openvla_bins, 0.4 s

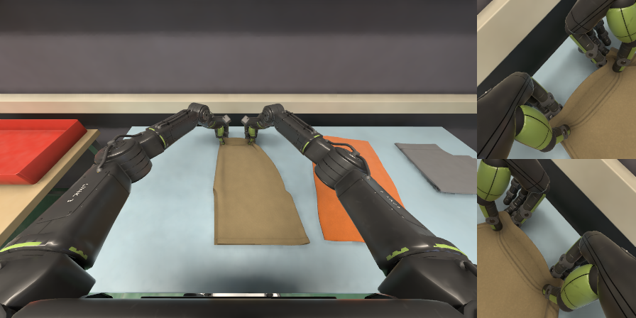R 46 -93 774, -13 71 69, -40 -67 62, 4, tips 16 27 124, 21 43 123, 4 47 126, -12 47 122, -28 49 109. L -66 -94 774, 12 72 68, -39 66 -63, 4, tips 16 -27 124, 21 -47 124, 5 -46 125, -13 -48 122, -28 -50 110. Base. Head 0 49. Camera 1378, 0 -66 -75

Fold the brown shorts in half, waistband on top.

128 127 127 128 128 128 0 131 151 115 127 117 121 129 122 124 128 128 128 128 128 128 128 127 127 128 128 128 0 131 105 115 126 140 121 129 134 125 128 128 128 128 128 128 128 128 128 128 128
